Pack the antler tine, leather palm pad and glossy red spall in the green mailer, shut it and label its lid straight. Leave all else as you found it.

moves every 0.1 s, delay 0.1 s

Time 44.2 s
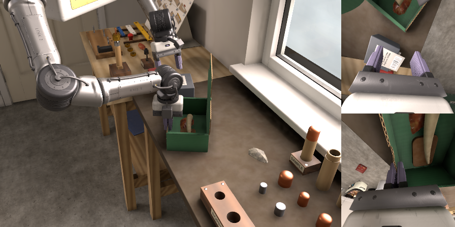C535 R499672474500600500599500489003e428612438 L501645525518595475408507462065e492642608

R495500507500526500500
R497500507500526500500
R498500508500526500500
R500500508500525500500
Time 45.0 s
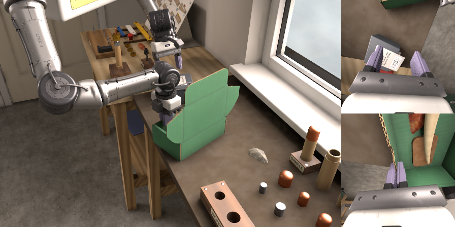C535 R498672480500600500565500424003e425620444 L501645525518595475408507462065e492642608

R502500502500509500527
R501500501
hold
hold
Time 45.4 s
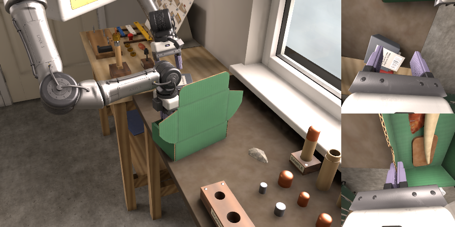C535 R499672481500600500556500417003e425621446 L501645525518595475408507462065e492642608

hold
hold
hold
hold
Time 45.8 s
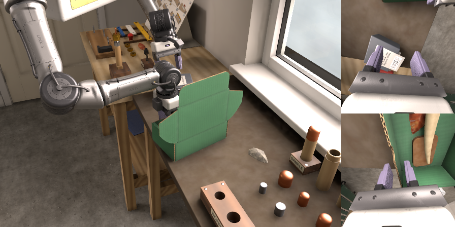C535 R499672481500600500556500417030e425621446 L501645525518595475408507462065e492642608

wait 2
R500494500 L507498494500505501461
R500487499 L517495487501511501500
R500477497500500499500 L530492478501519501500
R498469494501500499496 L540489470502526501500
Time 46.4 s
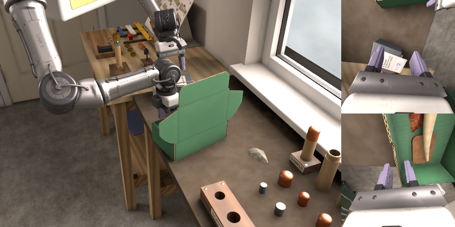C535 R499668481500600500556500417030e426620445 L505644521514596474404506473057e496640606

R494462488502500498500 L546488465502530501500
R491458480502500497500 L547487464502532502500
R486457475502500496500 L547487463502533502500
R485457472503500496500 L548487463502533501500
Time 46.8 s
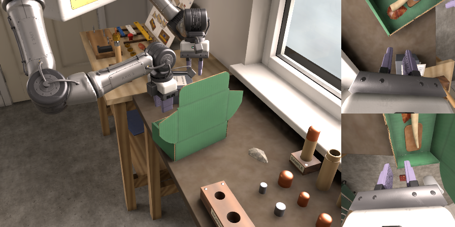C535 R496651475504600502556499417030e422615438 L525639507499597474402504518026e512628595

R486459470503500496500 L549487464502533500500
R490463468503500496500 L548487465502532500500
R497473466503501496500 L544488468502529499500
R503482464503500496500 L539490472502526499500
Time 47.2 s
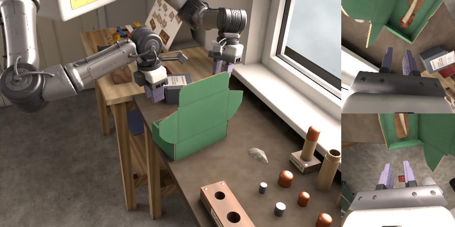C535 R490634461511599506556499417026e413606428 L546634491487597481421501562026e524609578

R508490463503500496500 L532492478502522499500
R513496461502500496500 L524494483501516499500
R513499465502500497500 L514497490501510499500
R510500475
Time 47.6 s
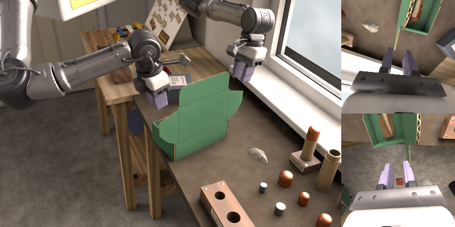C535 R495630445516598510556499417026e408601424 L559630482483598487442501582026e525591560

R506500486500500499500
R502501496500500499500
hold
R500500500
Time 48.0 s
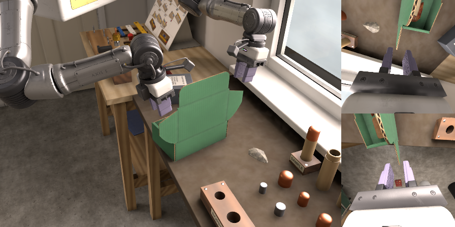C535 R497630440518598511556499417026e409600424 L559630482483598488444500583026e524588557

hold
R501503501 L500504499
R501509502 L498509499
R501516502 L496515498
R502521502501500501500 L495521497
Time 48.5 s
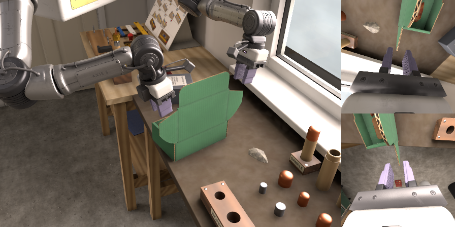C535 R497632440518598511556499417026e409601424 L559632482483598488444500583026e523589557

R503522502 L495523497
R504521502 L496522497
R503518502 L497518498
R502513502500500500493 L497513498501500500493
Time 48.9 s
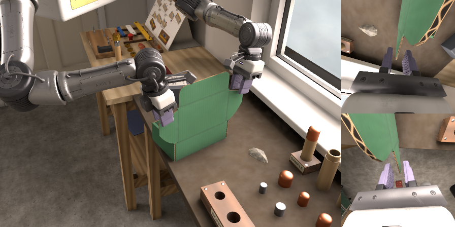C535 R498641441517598512556501417026e410604426 L557641481483598488444500583026e521592555

R501508501 L499508499
R501503500 L500503499
hold
L500500500499500500493
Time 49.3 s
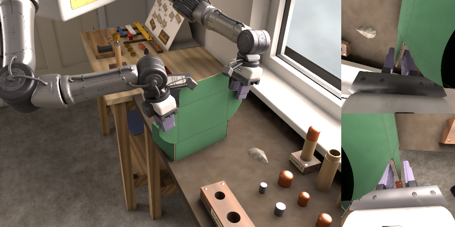C535 R499645441517598512556501417026e410606428 L556645480483598489444499583019e519592553

R500500500500500500493
L500500500500500500495
R500500500500500500496
L500500500500500500497
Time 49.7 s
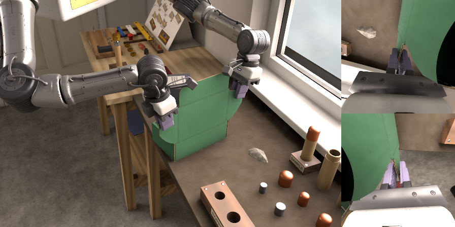C535 R499645441517598512556501417012e410606428 L556645480483598488444500583005e519593553

R500500500500500500497
hold
hold
hold
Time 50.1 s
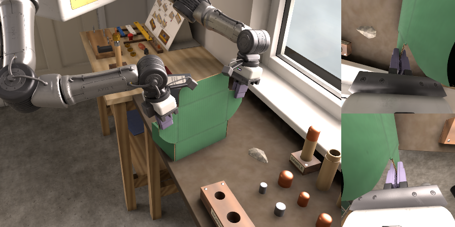C535 R499645441517598512556501417003e410606428 L556645480483598488444500583002e519593554

R499500501500504500497 L499500501500496500504
R498500503500510500500 L497500503500489500500
R497500507500519500500 L495500505500481500500
R496500510500526500504 L493500507500474500500
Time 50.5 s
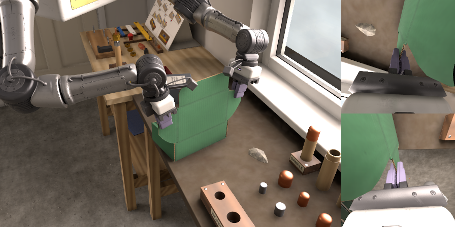C535 R499645442518598510547500412002e409606428 L555645481485598487435500576002e520595556

R497500511500530500500e498506504 L491500507500470500500
R499500511500532500500 L490500506501469500500
R500500511500532501500 L490500504501468500500
R501500512501532501500 L489500503500468500500
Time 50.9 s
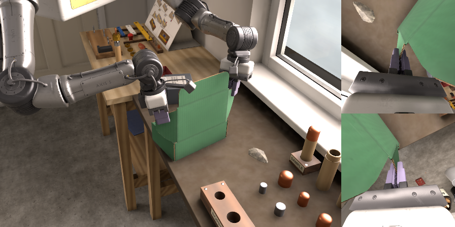C535 R497645446521598501503500400003e408609429 L552645484492598481409500540002e521604565

R503500512500531500500 L489500503500468500500
R504500512500531500500 L489500501500469500500
R505500511500532500500 L489500499500469501500
R506500510500532500500 L489500498500468501500
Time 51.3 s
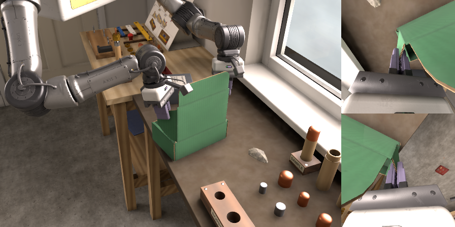C535 R498645451519598491457500410003e411615434 L547645485502598480400500494002e518611569

R507500509500531500500 L489500497500468500500
R508501508500530500500 L490501496500469500500
R506502508498526498500 L490502498497475499500
R502503509495518495500 L491503502493483497500
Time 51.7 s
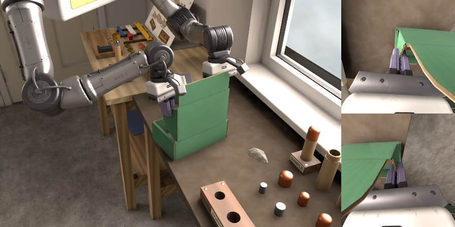C535 R501645455513598483422500438003e418620441 L542645483511598482414500450002e512616568

R498506510491509493500 L492506506490490494500
R495508510488504492500 L493508508487496492500
R494509510486501491500 L494509509486499491500
R493510509486500490500e488505501 L494510509486500490500
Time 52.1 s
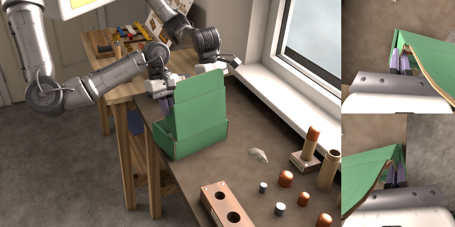C535 R500647459521592466414501449003e417624445 L539647486523592468421499439002e508625575

R494511508486500490500 L494510508486500490500
R494511508487500491500 L494511508486500491500
R495512508487500491500 L495511508486500491500e488516530
R495512507486500491500 L495512507486500490500
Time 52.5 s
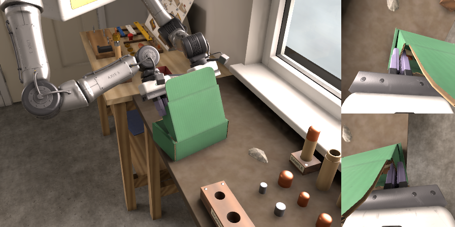C535 R498651463534578448415502448003e413627446 L537652489536579450420498440002e503634588

R495513506486500491500 L496512506486500490500
R496513506486500490500 L496512505486500491500
R497512505488500492500 L497511504488500492500
R498509504491500494500 L498508504491500494500
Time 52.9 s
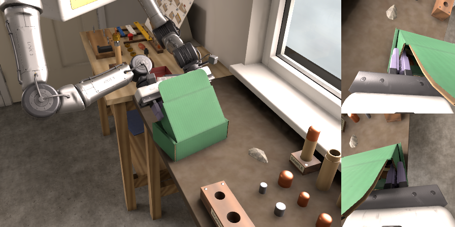C535 R496657465544560433415503447003e409630449 L535657492546560435420497440002e496640600

R499506502495500496500 L499505502494500496500
hold
R500501500500500500500
hold
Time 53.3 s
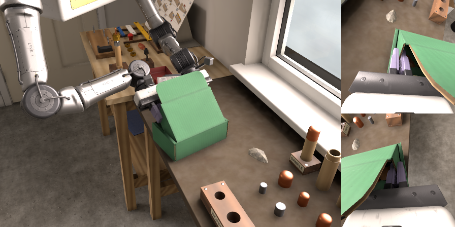C535 R495658466547553429415504447003e408632451 L535659492549553431420496441002e491642603

R500501500500500500524
hold
hold
hold
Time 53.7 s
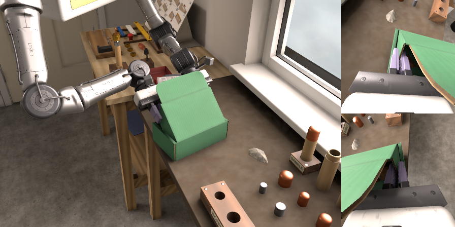C535 R495659466547553429415504447011e408632451 L535659492549553431420496441002e491642603

hold
hold
hold
R498497502
R495494507e500499499
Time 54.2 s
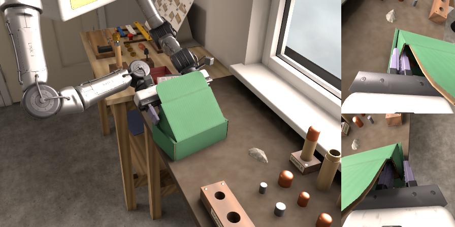C535 R495659466547553429415504447027e408632451 L535659492549553431420496441002e491642603

R490491512e499499499
R486487516
R481487512502499499500
R476490504504499498500
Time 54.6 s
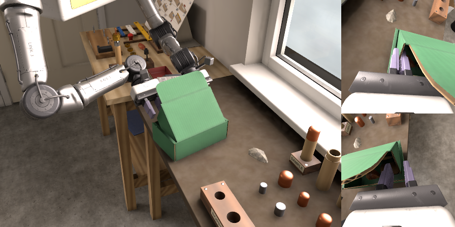C535 R491655470547553429415504447027e407632451 L535659492549554431420496441002e491642603

R477493496512497494500
R485495494523495489500e462486479
R491495495530494485500e458480475
R495494496534493483500e456475475
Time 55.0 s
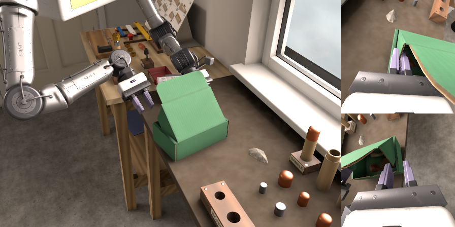C535 R483651471555561443419522446027e395629445 L535659493549553431420496441002e491642603

R496493498536492483500e455471477
R497492498536492483500e458469479
R499490498536493485500e466468481
R502487499537492487500e475469482
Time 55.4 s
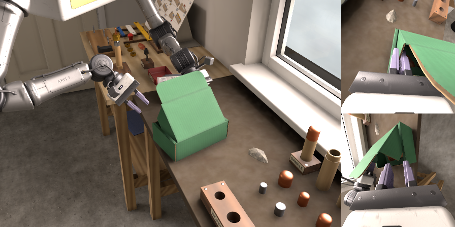C535 R481648469575564483435566461027e376617435 L535659492549553431420496441002e491642603

R504485500538492488500e483469483
R504484499539492489500
R504484499536493490500
R504486498531494491500
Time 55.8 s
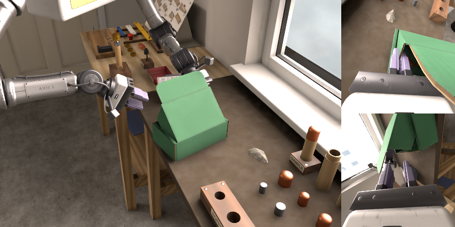C535 R482642470585547525451587500027e369604428 L535659492549553431420496441002e491642603

R504487498528495492500e519468480
R505489500529495493500e525474483
R507492505532493494500e528489490
R512495510527494495500e527503497
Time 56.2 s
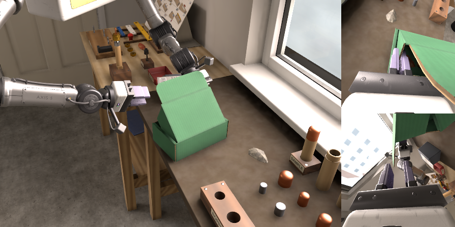C535 R484637469586520547460584536027e376592420 L535659492549554431420496441002e491642603

R515497513518495497500
R518498514510498499500
R519499513
R516500511
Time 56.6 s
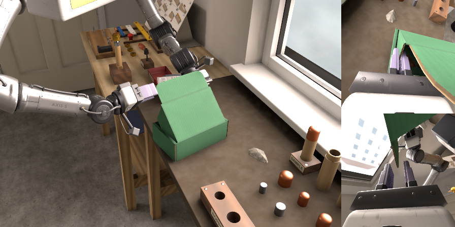C535 R490635474583500556461572557027e386594420 L535659492549553431420497441002e491642603

R512500508500500500493
R507501504
R502500502
R500500500499500500493
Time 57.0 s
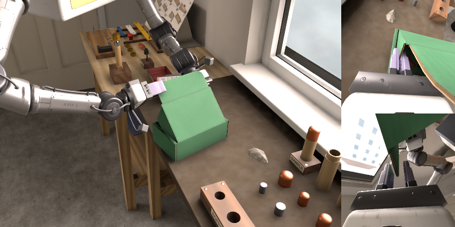C535 R495635477583500556461572558022e391598421 L535659492549554431420497441002e491642603

hold
R500500500500500500494
hold
R500500500500500500497
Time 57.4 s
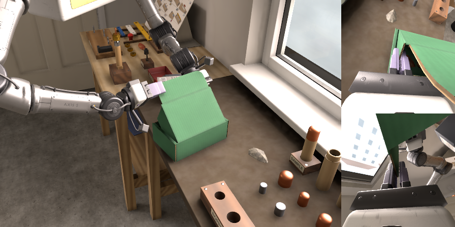C535 R495635477583500556461572557007e391598421 L535659492549554431420496441002e491642603

hold
hold
R499501500
R499501500500500500497
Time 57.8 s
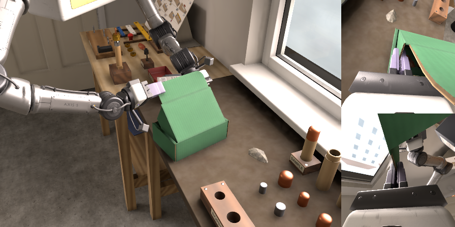C535 R495635477583500556461572557003e391598421 L535659492549553431420496441002e491642603

hold
hold
R500501500501500500504 L500500500500500500524
hold
hold
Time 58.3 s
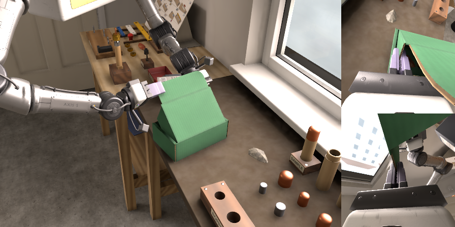C535 R495635477583500556461572557002e391598421 L535659492549553431420497441002e491642603

hold
hold
hold
L499499502
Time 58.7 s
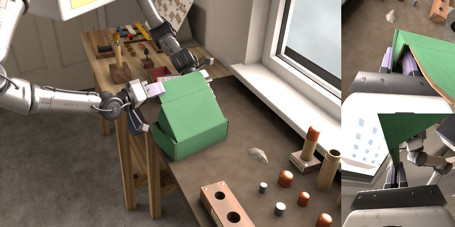C535 R495635478583500556461572558003e391598421 L535659492549553431420497441026e491642603

L496495506
L494492511
L492488517
L495485521
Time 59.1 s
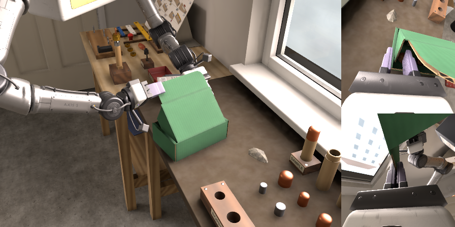C535 R495635477583500556461572558003e391598421 L533656496549553431420496441026e491643606

R500501500500500500500 L506486523501502501500
L519486518504506502493
L531481508509514503500
L536478497513521504500
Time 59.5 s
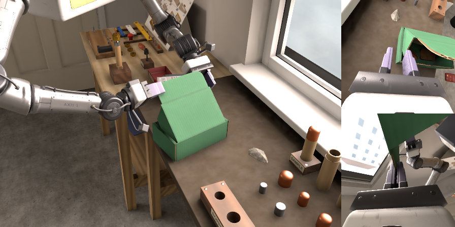C535 R495635478583500556461572557003e391598421 L537650504543557430416497446026e496639614

L537477489516525504493
L528480481518527503493
L511488469518527501493
L496496458517527499495
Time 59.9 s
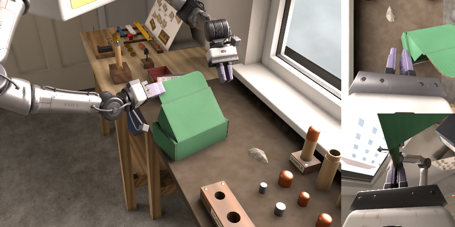C535 R496635478583500556461572557003e391598421 L551641498515575436402503480009e522619609

L489500451517527497497
L487501450517527495497
L485502451517527494500
L482505456516527492500
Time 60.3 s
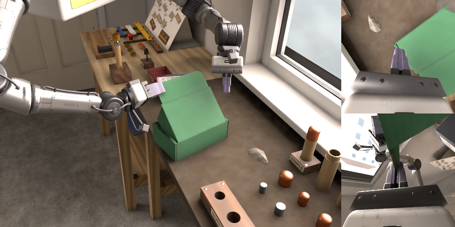C535 R496635478583500556461572557003e391598421 L546641477496589455403507522000e527605581

L475512464515526490500
R499500500 L467519472514526488500
L462523477513526487500
L462525481511525487500
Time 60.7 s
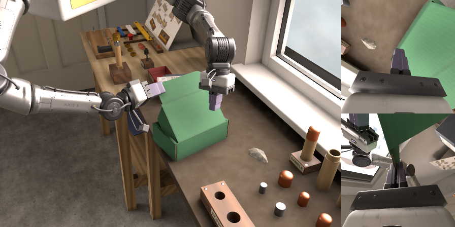C535 R496635478583500556461572557003e391598421 L534647463497597478421512560000e518596554

L467524485508521488500
L476522492505515491500
L485519499503508496500
L493515504
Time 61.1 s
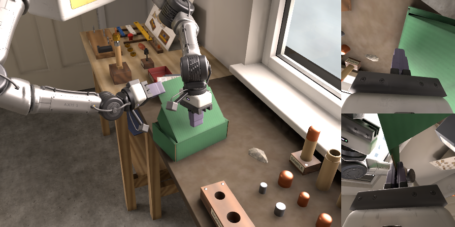C535 R495635477583500556461572557003e391598421 L522657457508599488443514581000e507596542

L497510504500500500500
R499501501498500499500 L499505503
R499504501493500495500
R498507502486500490500
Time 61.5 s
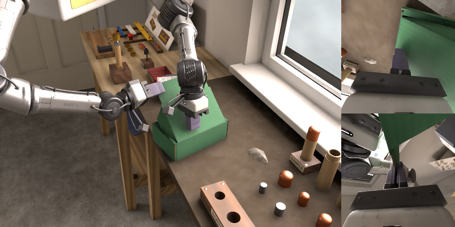C535 R495635478583500556462574555003e390598421 L520661458508599488444514581000e506598543

R497510503479500486500
R497513503474500483500
R498514502472500481500
R499515501471500480500
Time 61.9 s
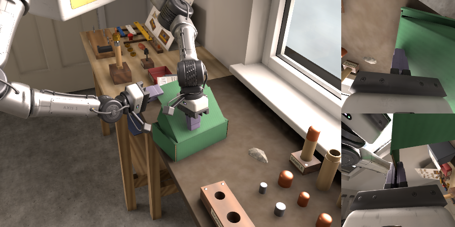C535 R494639480582500557480594529003e389602423 L520661458508599488444514581000e506598543

R500515500471501480500
R501515499471501481500
R502514497471501481500
R503514496471501480500
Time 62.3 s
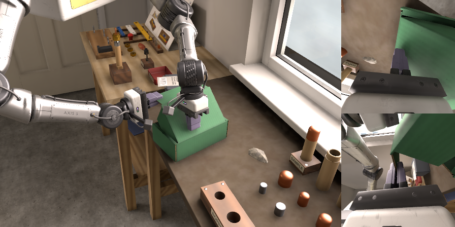C535 R493646480582500557509599487003e387608427 L520661458508599488444514581000e506598543

R504513495471501480500
R505512494472501481500
R505511493473501482500
R504508494479501485500
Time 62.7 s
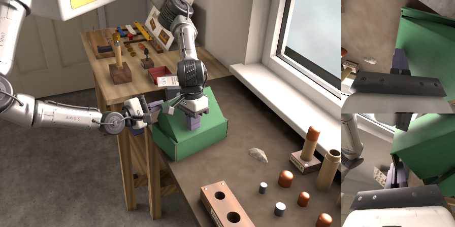C535 R495651478582500557535579449003e387613431 L520660458508599488444514581000e506598543

hold
R500499500500501500500
R498497503507500505500
R498497503509500506510
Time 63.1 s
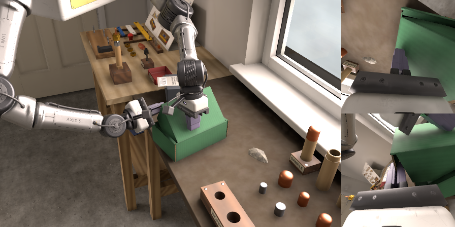C535 R496652477582500557541570441003e387615432 L520660458508599488444514581000e506598543

R499498502505500504500
hold
R500500500500500500500
hold
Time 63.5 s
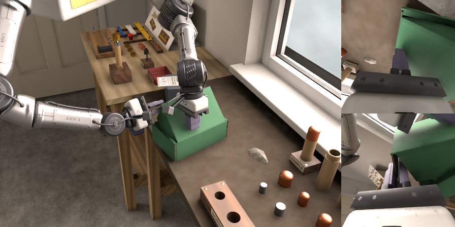C535 R495651477582500557537576446013e387614431 L520660458508599488444514581000e506598543

hold
R498501499
R493500496
R485498492
R479496490
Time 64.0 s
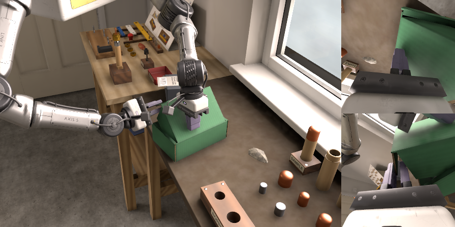C535 R493651476582500557537576446013e386614431 L520660458508599488444514581000e506598543

R477490493499500500500
R479480502498500499500
R484472511498500498500
R490470516498500498500
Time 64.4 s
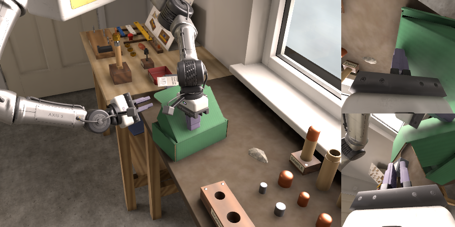C535 R484645475582501557537574445013e377608428 L520660458508599488444514581000e506598543

R499474519498500498495
R512485520
R522494520
R522498515
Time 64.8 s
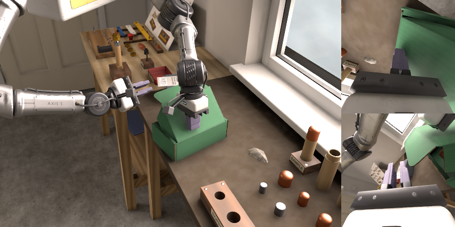C535 R486636483582500557539572443010e375608428 L520660458508599488444514581000e506598543

R515500510500500500497
hold
hold
R499501500
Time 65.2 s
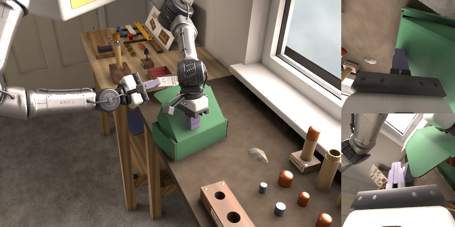C535 R491636486582500557539572443000e381612430 L520660458508599488444514581000e506598543

hold
hold
R499505501500499500500
R498512501
R499519500
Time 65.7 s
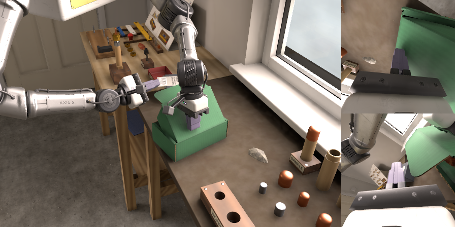C535 R491637487582500557539572443000e381612430 L520660458508599488444514581000e506598543

R499524500
R502525496
R506523492
R509518488503500503500
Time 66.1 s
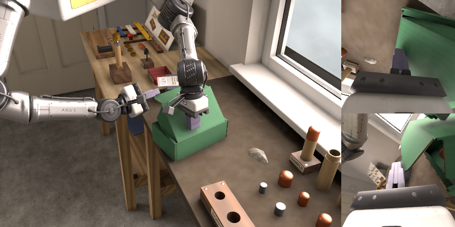C535 R491646486582500557540572444000e383615432 L520660458508599488444514581000e506598543

R509512487506500505500
R508508488511500508500
R507504490514500510500 L499502501
R505503492515500511500 L499503502
